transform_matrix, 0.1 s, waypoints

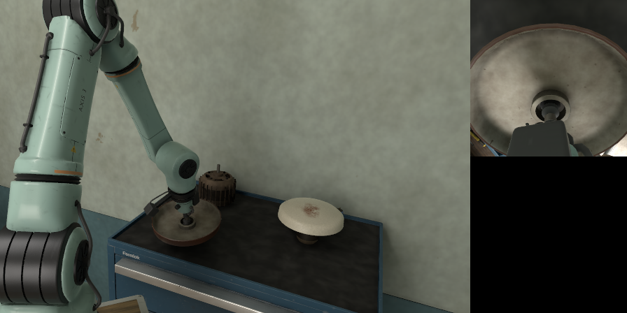R 540 -388 54, 18 -21 -96, -86 -51 -5, 0. Camera -298 -99 567, 85 -42 -34, -41 -91 8
matrix: 0.479 -0.860 0.175 0.540 -0.837 -0.507 -0.207 -0.388 0.267 -0.048 -0.963 0.054; gripper: 0.000

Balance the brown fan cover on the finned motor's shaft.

matrix: 0.476 -0.858 0.192 0.539 -0.831 -0.510 -0.223 -0.388 0.289 -0.053 -0.956 0.058
